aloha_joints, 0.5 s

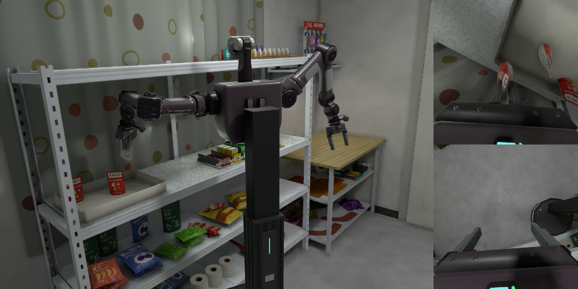R joints 9 137 -75 119 -38 14 78, 72 -591 126, -28 -10 -95, -20 98 -4, 110. L joints 81 127 -77 120 -65 4 -48, 316 555 225, 44 8 -89, -65 72 -25, 12. Torso joints 934. Base. Camera -1351 656 633, 91 -32 -26, -35 -94 -5
[1.413, 2.210, -1.345, 2.097, -1.143, 0.079, -0.837, 0.11, 0.158, 2.384, -1.306, 2.072, -0.662, 0.253, 1.362, 1.00, 0.934, 0.000, 0.000, 0.000]

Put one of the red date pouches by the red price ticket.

[1.402, 2.068, -1.294, 2.231, -1.156, 0.090, -0.941, 0.10, 0.158, 2.383, -1.306, 2.071, -0.662, 0.253, 1.362, 1.00, 0.934, 0.000, 0.000, 0.000]
